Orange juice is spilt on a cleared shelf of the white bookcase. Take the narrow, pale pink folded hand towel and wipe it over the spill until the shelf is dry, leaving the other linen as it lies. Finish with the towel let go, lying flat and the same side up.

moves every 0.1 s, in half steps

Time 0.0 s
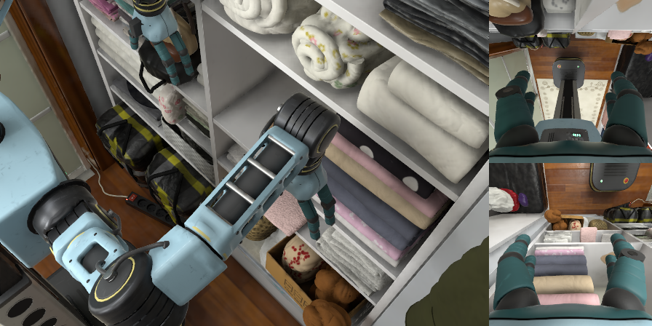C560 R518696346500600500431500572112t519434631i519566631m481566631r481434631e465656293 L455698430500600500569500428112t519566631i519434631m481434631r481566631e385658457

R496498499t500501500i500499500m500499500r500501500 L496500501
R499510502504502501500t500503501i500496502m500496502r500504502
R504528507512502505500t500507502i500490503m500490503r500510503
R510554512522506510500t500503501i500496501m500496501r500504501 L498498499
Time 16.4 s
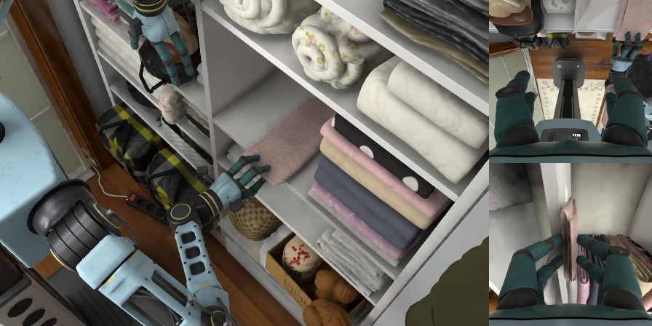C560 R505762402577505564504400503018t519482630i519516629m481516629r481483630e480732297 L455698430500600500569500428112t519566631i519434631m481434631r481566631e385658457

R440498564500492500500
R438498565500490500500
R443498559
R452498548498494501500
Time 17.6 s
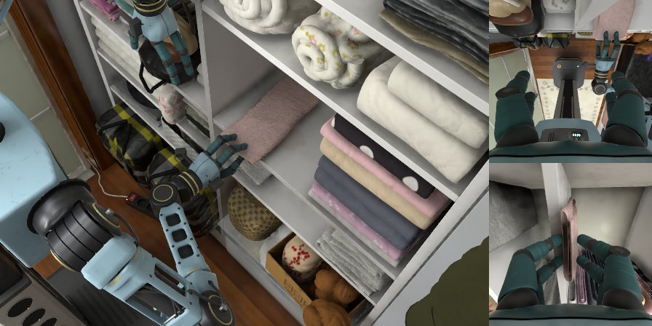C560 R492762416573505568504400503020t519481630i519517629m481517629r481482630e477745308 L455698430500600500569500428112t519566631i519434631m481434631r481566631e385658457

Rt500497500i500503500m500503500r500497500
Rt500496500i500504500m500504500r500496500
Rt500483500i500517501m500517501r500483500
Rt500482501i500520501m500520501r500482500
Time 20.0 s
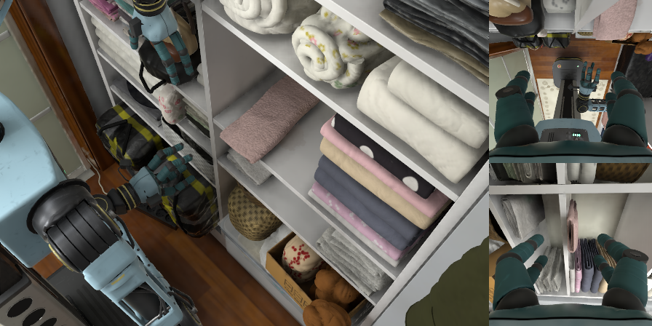C560 R461761403580505559504400503076t519454631i519546631m481545631r481454631e462758309 L455698430500600500569500428112t519566631i519434631m481434631r481566631e385658457

hold
hold
hold
hold
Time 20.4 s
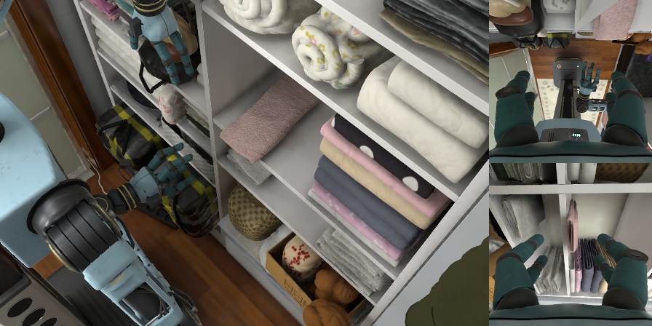C560 R461761403580505559504400503076t519454631i519546631m481545631r481454631e462758309 L455698430500600500569500428112t519566631i519434631m481434631r481566631e385658457

hold
hold
hold
hold
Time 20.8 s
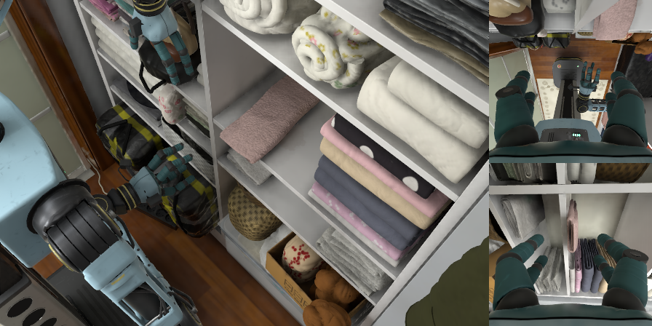C560 R461761403580505559504400503076t519454631i519546631m481545631r481454631e462757309 L455698430500600500569500428112t519566631i519434631m481434631r481566631e385658457

hold
hold
hold
hold
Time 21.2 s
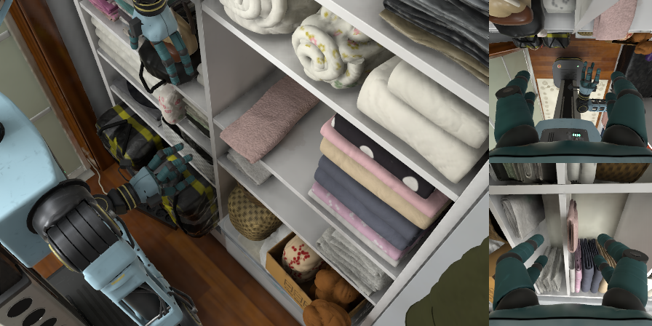C560 R461761403580505559504400503076t519454631i519546631m481545631r481454631e462757309 L455698430500600500569500428112t519566631i519434631m481434631r481566631e385658457

done
